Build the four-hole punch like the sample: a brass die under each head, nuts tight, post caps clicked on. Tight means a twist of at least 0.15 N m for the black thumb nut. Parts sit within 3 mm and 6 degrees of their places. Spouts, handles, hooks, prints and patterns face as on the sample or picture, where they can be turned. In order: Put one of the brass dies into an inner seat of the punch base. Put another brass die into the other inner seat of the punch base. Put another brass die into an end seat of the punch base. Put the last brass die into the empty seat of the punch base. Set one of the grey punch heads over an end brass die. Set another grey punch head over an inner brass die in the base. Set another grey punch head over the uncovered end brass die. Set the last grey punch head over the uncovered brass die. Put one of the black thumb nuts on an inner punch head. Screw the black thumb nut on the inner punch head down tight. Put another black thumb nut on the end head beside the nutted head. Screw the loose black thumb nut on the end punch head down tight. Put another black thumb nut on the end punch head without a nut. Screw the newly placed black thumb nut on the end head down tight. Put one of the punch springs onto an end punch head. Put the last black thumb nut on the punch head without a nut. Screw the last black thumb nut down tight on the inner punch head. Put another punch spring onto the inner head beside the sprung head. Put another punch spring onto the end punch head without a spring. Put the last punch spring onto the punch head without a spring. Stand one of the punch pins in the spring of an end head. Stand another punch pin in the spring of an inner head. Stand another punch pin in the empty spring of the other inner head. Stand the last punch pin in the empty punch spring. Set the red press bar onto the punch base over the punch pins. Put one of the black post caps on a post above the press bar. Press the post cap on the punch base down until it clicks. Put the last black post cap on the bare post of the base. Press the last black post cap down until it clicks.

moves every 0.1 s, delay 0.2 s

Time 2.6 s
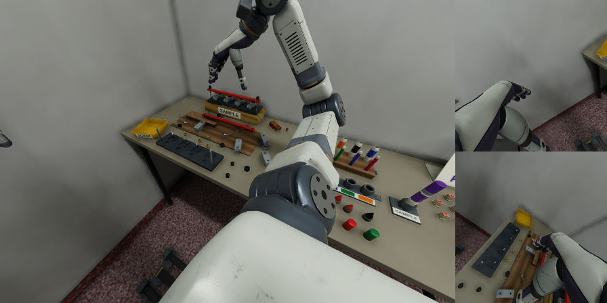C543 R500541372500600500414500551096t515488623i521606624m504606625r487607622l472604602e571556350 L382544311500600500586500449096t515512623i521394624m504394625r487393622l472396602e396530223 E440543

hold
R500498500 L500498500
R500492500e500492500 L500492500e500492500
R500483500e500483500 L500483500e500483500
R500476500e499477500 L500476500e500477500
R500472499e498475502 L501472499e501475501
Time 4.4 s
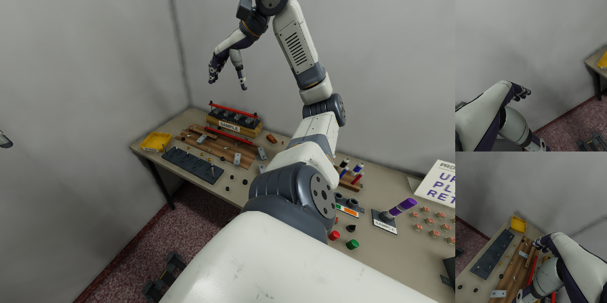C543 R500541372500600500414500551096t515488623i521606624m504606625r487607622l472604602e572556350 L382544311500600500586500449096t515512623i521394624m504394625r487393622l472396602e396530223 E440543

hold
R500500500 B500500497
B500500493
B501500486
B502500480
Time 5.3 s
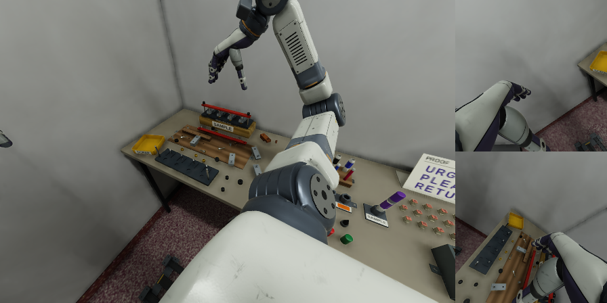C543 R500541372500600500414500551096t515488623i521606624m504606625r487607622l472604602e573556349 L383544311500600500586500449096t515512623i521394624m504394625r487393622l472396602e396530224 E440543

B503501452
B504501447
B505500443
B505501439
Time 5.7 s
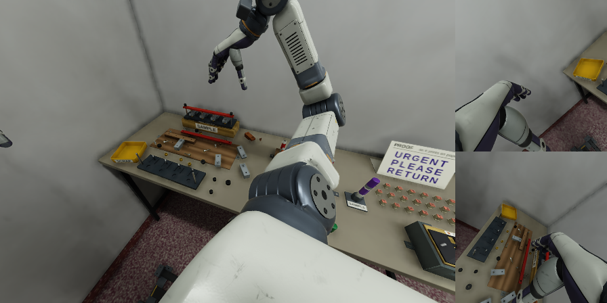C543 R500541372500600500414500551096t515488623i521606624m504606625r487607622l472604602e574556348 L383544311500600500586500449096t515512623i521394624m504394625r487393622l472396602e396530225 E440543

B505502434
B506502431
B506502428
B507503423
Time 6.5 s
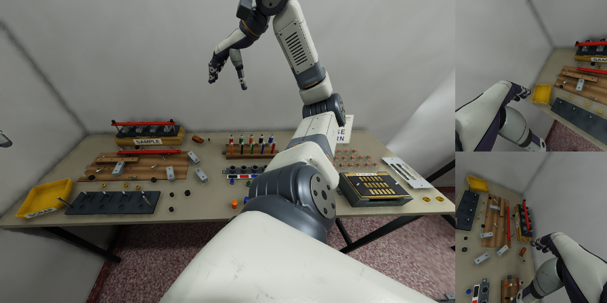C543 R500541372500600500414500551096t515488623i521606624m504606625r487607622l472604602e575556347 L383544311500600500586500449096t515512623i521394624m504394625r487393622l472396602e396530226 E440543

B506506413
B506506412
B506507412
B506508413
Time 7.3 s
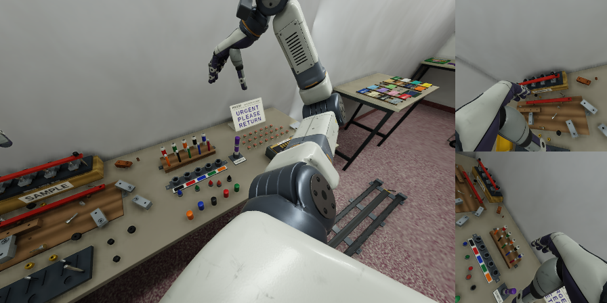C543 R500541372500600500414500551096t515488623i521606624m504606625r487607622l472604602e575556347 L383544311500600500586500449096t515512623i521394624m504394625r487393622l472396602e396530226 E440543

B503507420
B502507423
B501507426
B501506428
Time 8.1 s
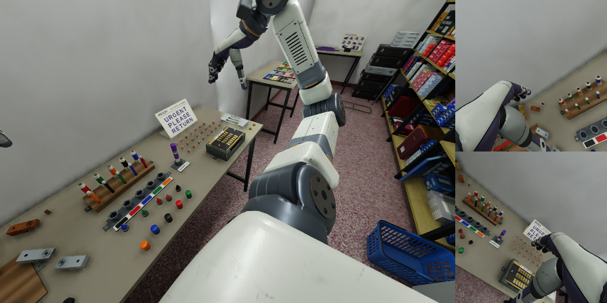C543 R500541372500600500414500551096t515488623i521606624m504606625r487607622l472604602e574556348 L383544311500600500586500449096t515512623i521394624m504394625r487393622l472396602e396530225 E440543

B500504450
B500503454
B499503460
B499502466
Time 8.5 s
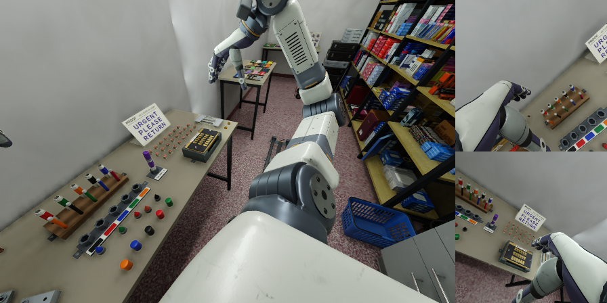C543 R500541372500600500414500551096t515488623i521606624m504606625r487607622l472604602e573556348 L383544311500600500586500449096t515512623i521394624m504394625r487393622l472396602e396530225 E440543

B500502472
B500502477
B499501483
B499500489
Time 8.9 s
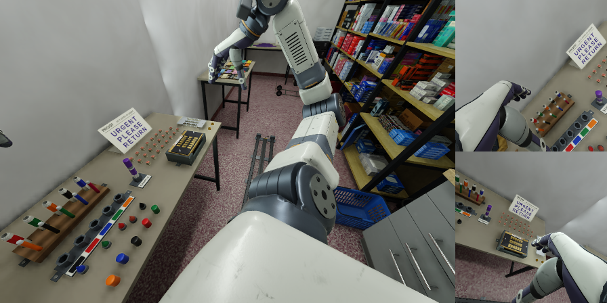C543 R500541372500600500414500551096t515488623i521606624m504606625r487607622l472604602e572556349 L383544311500600500586500449096t515512623i521394624m504394625r487393622l472396602e395530224 E440543

hold
hold
hold
hold
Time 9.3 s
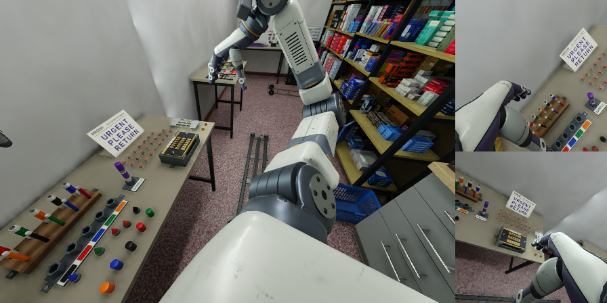C543 R500541372500600500414500551096t515488623i521606624m504606625r487607622l472604602e571556350 L383544311500600500586500449096t515512623i521394624m504394625r487393622l472396602e395530223 E440543

hold
hold
hold
hold
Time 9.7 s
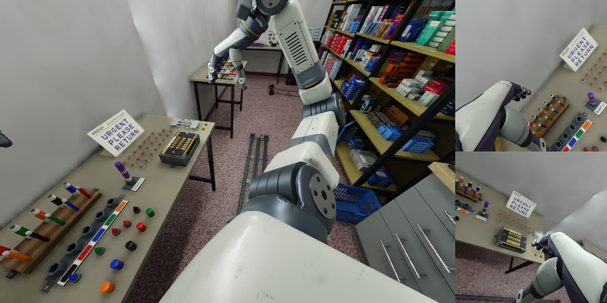C543 R500541372500600500414500551096t515488623i521606624m504606625r487607622l472604602e571556350 L383544311500600500586500449096t515512623i521394624m504394625r487393622l472396602e396530223 E440543

hold
E503500
E516499
E538498
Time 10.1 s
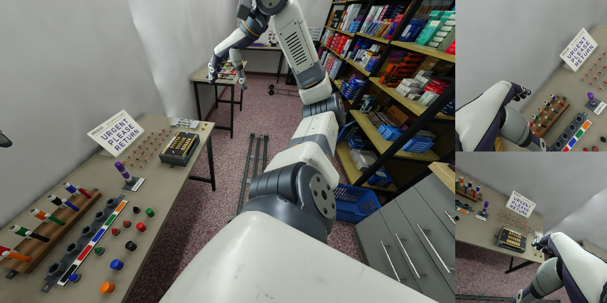C543 R500541372500600500414500551096t515488623i521606624m504606625r487607622l472604602e572556350 L383544311500600500586500449096t515512623i521394624m504394625r487393622l472396602e396530223 E440543

E565496
E592495
E617493
E638492
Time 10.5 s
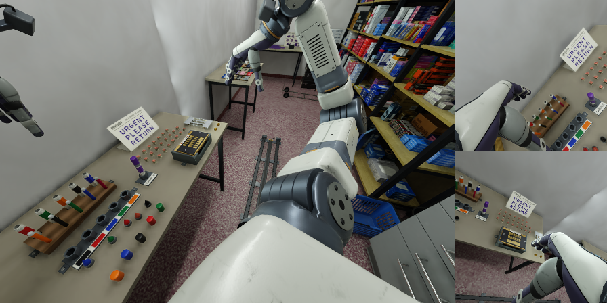C543 R525541370500600500424500565096t515488623i521606624m504606625r487607622l472604602e591556335 L399544330500600500576500435096t515512623i521394624m504394625r487393622l472396602e396530241 E450543

E656491
E668491
E677490
E679490
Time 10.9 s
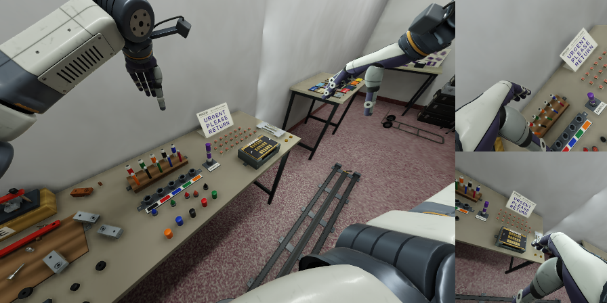C541 R599542331500600500473500596096t515488623i521606624m504606625r487607622l472604602e636557266 L473545369500600500527500404096t515512623i521394624m504394625r487393622l472396602e421531296 E484541

E675490
E665491
R500500499 E650492
E630493
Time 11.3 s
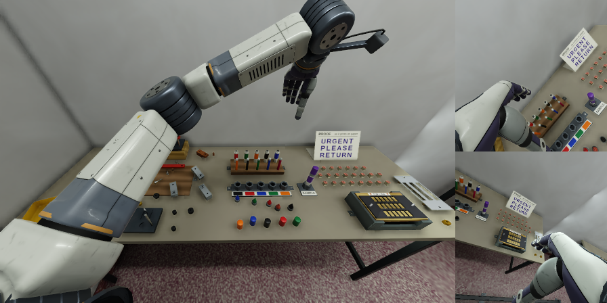C538 R643543234500600500547500588096t515488623i521606624m504606625r487607622l472604602e624558161 L577546348500600500453500412096t515512623i521394624m504394625r487393622l472396602e490532331 E528538

E607494
E580495
E551497
hold
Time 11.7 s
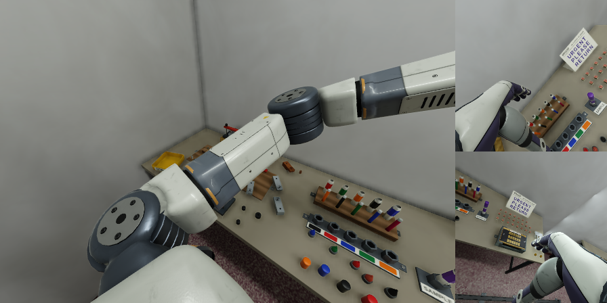C537 R625543157500600500586500551096t515488623i521606624m504606625r487607622l472604602e571558105 L629547289500600500414500449096t515512623i521394624m504394625r487393622l472396602e546533320 E559537

hold
hold
hold
hold
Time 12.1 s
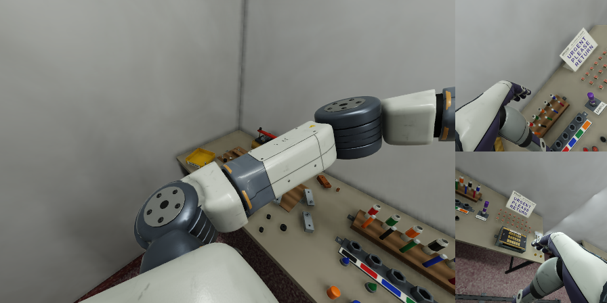C536 R615543141500600500592500539096t515488623i521606624m504606625r487607622l472604602e555559097 L636547271500600500408500461096t515512623i521394624m504394625r487393622l472396602e557533313 E567536

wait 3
Li501500500r500511501l500502501
Li502500500m501500500r500542494l502524507
Li502500500m502500500r502563467l506554496
Lr503551448l507561468
Ll505539455
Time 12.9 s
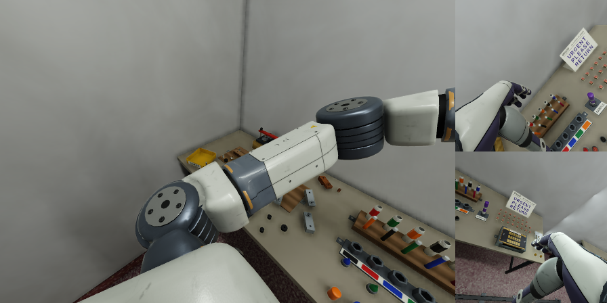C536 R615543141500600500592500539096t515488623i521606624m504606625r487607622l472604602e554559097 L636547271500600500408500461096t515512623i523395624m505394625r488437613l474423609e557533313 E567536

Ll501511465
Ll500499484
Lt500499500i501501500m500501500r500499495l500499494
L499495500t500488501i501515501m500512500
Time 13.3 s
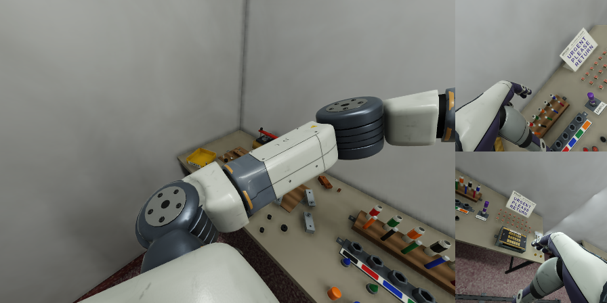C536 R615543141500600500592500539096t515488623i521606624m504606625r487607622l472604602e555559097 L636547271500600500408500461096t515512623i523394624m506394625r490461571l478461563e557533313 E567536

L498487501i500515501
L491480508500501500500t500486501i500513500m500512500
L479477520500503500500t500488500i500512500m500512500e482482523
L468479531500504500500t500487500i500512500m500512500e471479538
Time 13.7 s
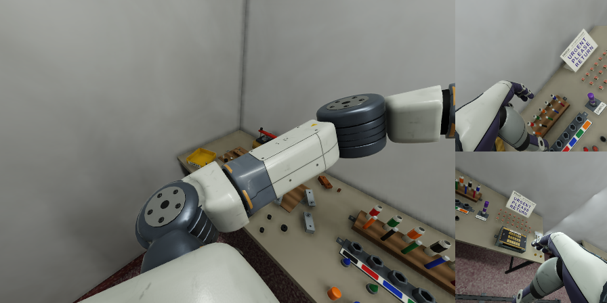C536 R615544141500600500592500539096t515488623i521606624m504606625r487607622l472604602e554559097 L635542272500600500408500461077t515500624i524410625m506406625r490460566l478461560e556531314 E567536

L461485538500505500500t500487500i500512500m500512500e465485545
R499499502 L460492538500507500500t500488500i500512500m500512500e466498545
L460495538500507500500t500490500i500510500m500512500
L460497538500508501500t500491500i500505500m500507500
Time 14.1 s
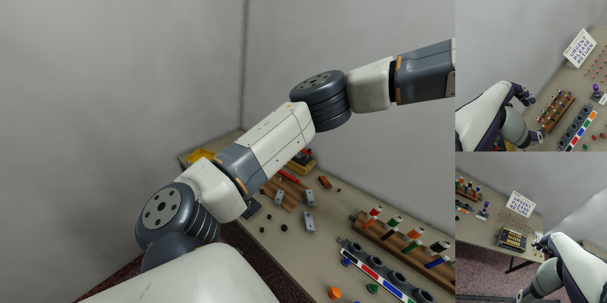C536 R615543141500600500592500539096t515488623i521606624m504606625r487607622l472604602e555559096 L621536286501600500405501468046t515484624i524425625m506421625r490460566l478461560e544525330 E567536

L460499538500508501500t500498500i500503500m500505500
L460500539500509501500t500497500m500503500
L459501539500509501500t500496499i500503499m500503499r500500499l500500499
L460503538499510501500t501485496i499508498m500507497r500500497l501500498e456514530
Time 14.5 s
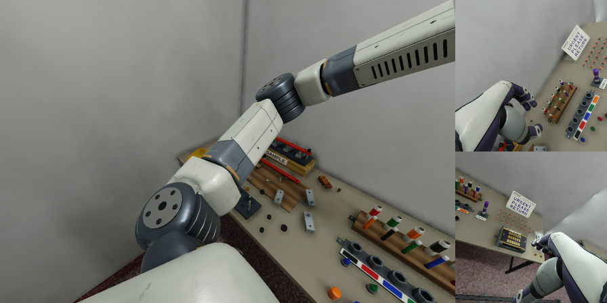C536 R615544141500600500592500539096t515488623i521606624m504606625r487607622l472604602e554559097 L604535302501600500402501480032t515477625i524431625m506430625r490460566l478461560e529531347 E567536

L461505537500511500500t500495499i500502499m500503499r500500499l500500499
L461506537500511500500t501491498i499504499m500505499r500500498l500499498
L460508538500511501500t499507502i500495501m501497502r500500502l500500501
L460510538500511501500t499507502
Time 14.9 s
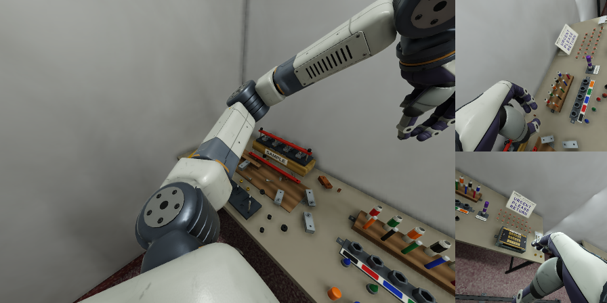C536 R615543141500600500592500539096t515488623i521606624m504606625r487607622l472604602e555559097 L587537318501600500400501495018t516468623i523436624m506435624r490460565l479461558e510538359 E567536

L461512538500511501500
L462514537500512500500
L462516536500512500500
L462518535500512500500
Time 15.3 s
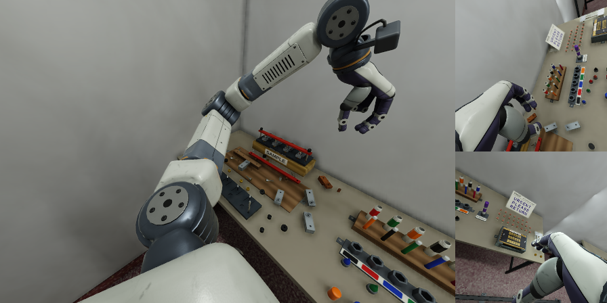C536 R615543141500600500592500539096t515488623i521606624m504606625r487607622l472604602e555559097 L571542334500600500401500511028t515474624i523432625m507432625r490460566l479461560e490546365 E567536

L463521535500512501500
L465524534500512501500
L466528533500512500500
L467531531500512500500
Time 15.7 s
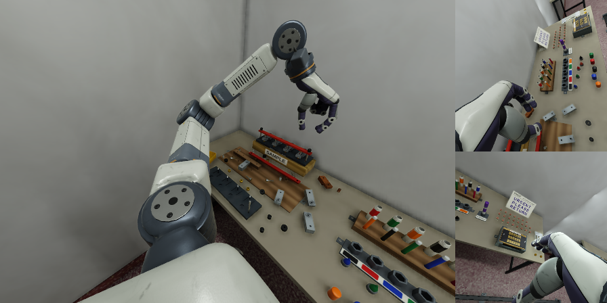C536 R615543141500600500592500539096t515488623i521606624m504606625r487607622l472604602e555559097 L555550348500600500404500528028t515475625i523432625m507432625r490460566l479461560e470552364 E567536

L468535530500512500500
L471538527500512500500
L474541525500511500500
L477544522500511500500
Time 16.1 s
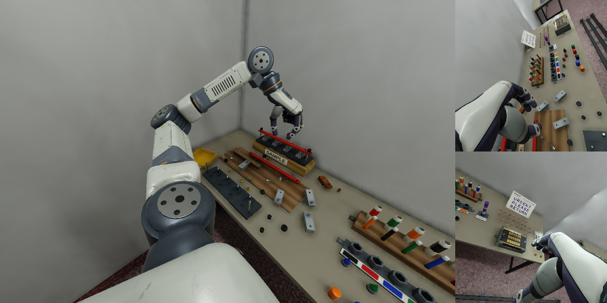C536 R615543141500600500592500539096t515488623i521606624m504606625r487607622l472604602e555559097 L542565361501600500410501544028t515475625i523432625m507432625r490460566l479461560e451553360 E567536

L479548521500511501500
L482549518501511500500
L485550515501510500500
L487552512500509500500
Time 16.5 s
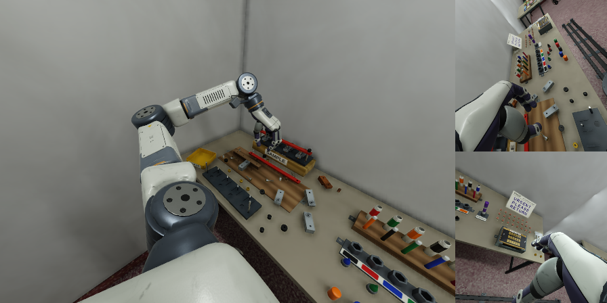C536 R615543141500600500592500539096t515488623i521606624m504606625r487607622l472604602e555559097 L534584369500600500418500558028t515475625i523432625m507432625r490460566l479461560e443551356 E567536

L489554510500509500500
L491555509500509500500
L493554507500508500500
L495555505501507500500
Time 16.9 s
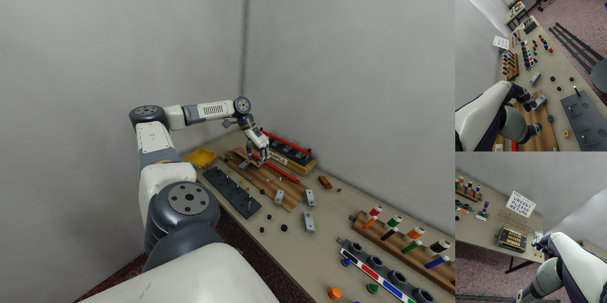C536 R615543141500600500592500539096t515488623i521606624m504606625r487607622l472604602e555559097 L529606374500600499426501568028t515475625i523432625m507432625r490460566l479461560e442551355 E567536

L496556504501506500500
L497552502500506500500
L499545501500504500500
L500534501501503500500
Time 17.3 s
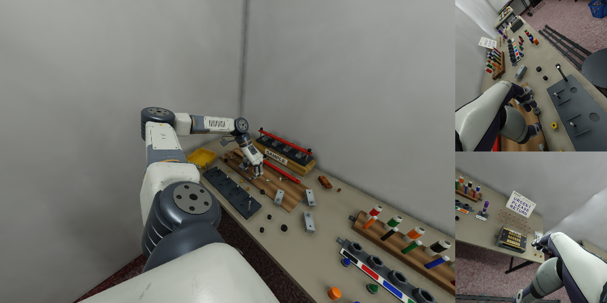C536 R615543141500600500592500539096t515488623i521606624m504606625r487607622l472604602e555559097 L527629376500600499433500574028t515475625i523432625m507432625r490460566l479461560e448554358 E567536

L500523500
L499512500
hold
L500500500
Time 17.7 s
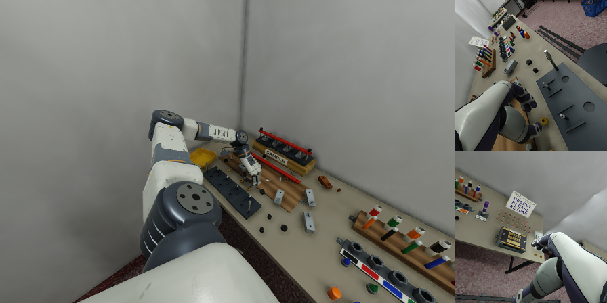C536 R615543141500600500592500539096t515488623i521606624m504606625r487607622l472604602e555558097 L527640376500600500435500576028t515475625i523432625m507432625r490460566l479461560e451557360 E567536

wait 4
L500501500
L499504501
L499506501
L499506501
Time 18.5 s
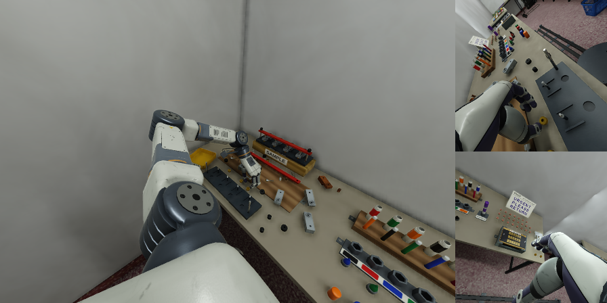C536 R615543141500600500592500539096t515488623i521606624m504606625r487607622l472604602e555558097 L527640376500600500435500576028t515475625i523432625m507432625r490460566l479461560e451557360 E567536

L499506502
L499506502
L499506501
L500505500
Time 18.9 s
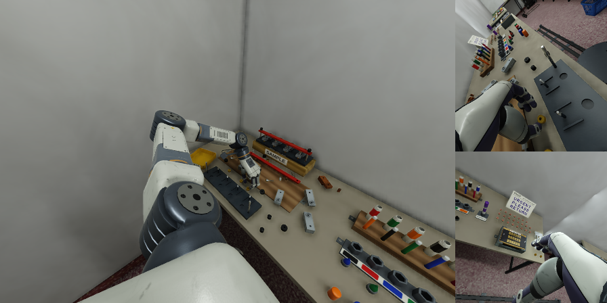C536 R615543141500600500592500539096t515488623i521606624m504606625r487607622l472604602e555559097 L526642377500600500435500576028t515475625i523432625m507432625r490460566l479461560e452557360 E567536

L500505500
L500506500
L500506500
L500506500
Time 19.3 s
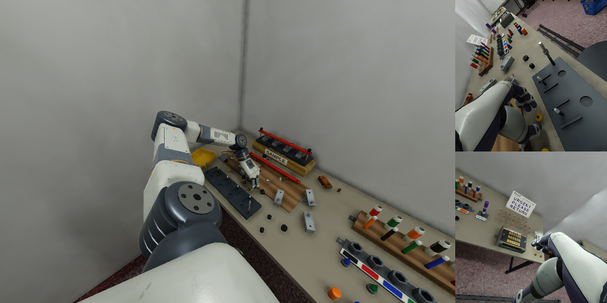C536 R615543141500600500592500539096t515488623i521606624m504606625r487607622l472604602e555559097 L526645377500600500435500576028t515475625i523432625m507432625r490460566l479461560e453558360 E567536

L500506500
L500506500
L500506500
L500506500
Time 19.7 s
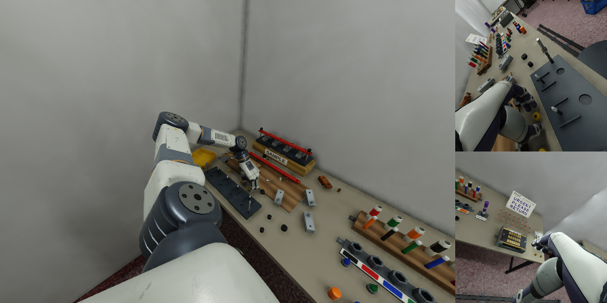C536 R615543141500600500592500539096t515488623i521606624m504606625r487607622l472604602e555559097 L526647377500600500435500576028t515475625i523432625m507432625r490460566l479461560e454559361 E567536

L500506500
L500506500
L500504500
L500500500
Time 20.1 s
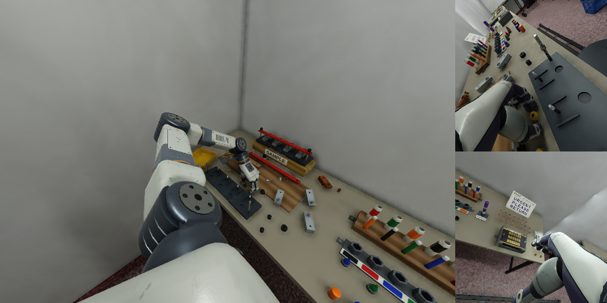C536 R615543141500600500592500539096t515488623i521606624m504606625r487607622l472604602e555558097 L526650377500600500435500576028t515475624i523432625m507432625r490460566l479461560e455560361 E567536

hold
R500500501
hold
hold
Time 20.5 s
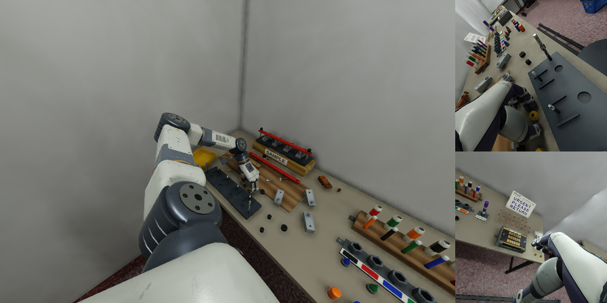C536 R615543141500600500592500539096t515488623i521606624m504606625r487607622l472604602e555559097 L526649377500600500435500576028t515475624i523432625m507432625r490460566l479461560e455560361 E567536

hold
L501500500t500494500i500503501m500505500
L503500500499500500500
Lt500494500i500504500m500505500
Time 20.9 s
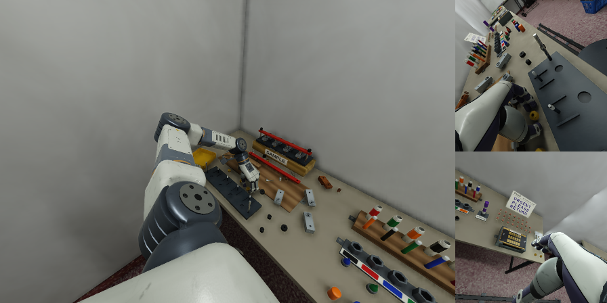C536 R615543141500600500592500539096t515488623i521606624m504606625r487607622l472604602e555559097 L526649377500600500435500576027t515474625i523432625m507433625r490460566l479461560e455560361 E567536

Lt500495500i500506500m500505500
Lt500495500i500506500m500505500
Lt500495500i500506500m500505500
Lt500499500i500507500m500506500
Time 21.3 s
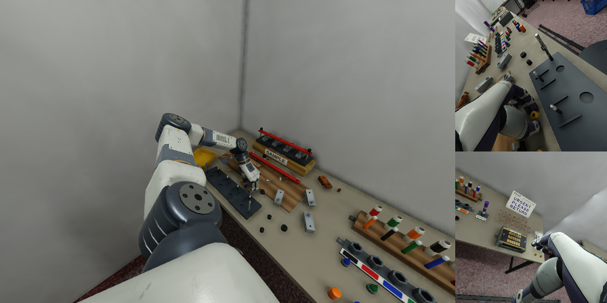C536 R615543141500600500592500539096t515488623i521606624m504606625r487607622l472604602e554559097 L527649377500600499435500576014t515467625i523438626m507440626r490460566l479461560e455560361 E567536

Lt500496499i500503499m499502499
Lt501490497i499504498m499503498r500500498l500499498
Lt502483494i499505497m499504497r500500497l501500497
Lt502483494i499506497m500505497l501500497
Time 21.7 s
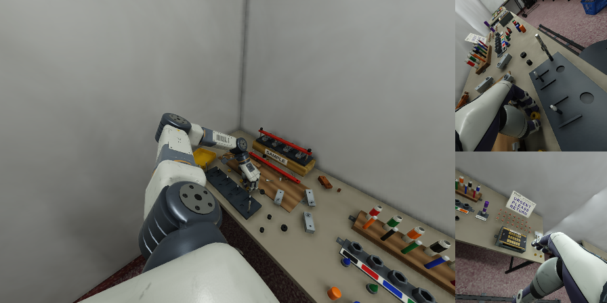C536 R615544141500600500592500539096t515488623i521606624m504606625r487607622l472604602e554559097 L527649377500600500435500576011t515467625i524441626m506442625r490460566l479461559e455560361 E567536

L500496500i499508497m500507497r500500497l501499497
L500487500t501486496i498509497r500500497l501500497
L498474499500502499500r500500497l500500498
L494460497500506500500r500500497l500500498
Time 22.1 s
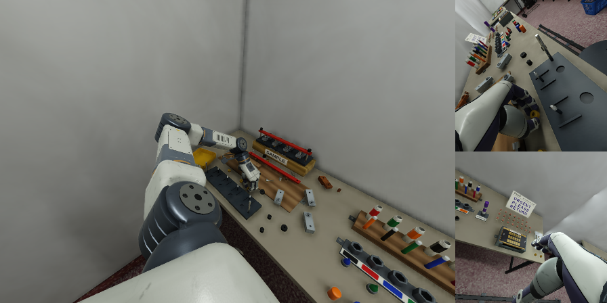C536 R615543141500600500592500539096t515488623i521606624m504606625r487607622l472604602e554559096 L527647377500600499435500576009t515465624i524440625m506441625r490460562l479460555e454559361 E567536

L484457492500510500500
L472463485500513500500t502485495r500499497l500499498
L462479480500516500500
L457498478500517500500
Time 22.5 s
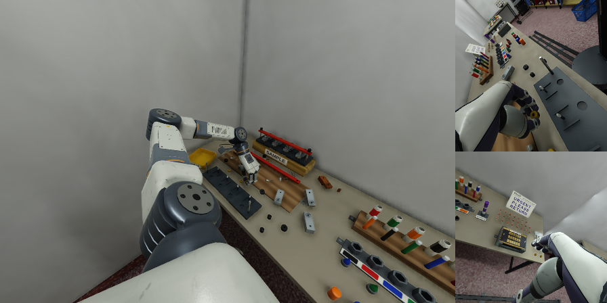C536 R615544141500600500592500539096t515488623i521606624m504606625r487607622l472604602e554559097 L520632373501600500445500584009t515465625i524441625m506442625r491460559l479460553e446553357 E567536

L462517481499516501500r499499499l500499499
L473530487499512501500
L486532493500507500500
L494525497500503500500r500499499l500499499
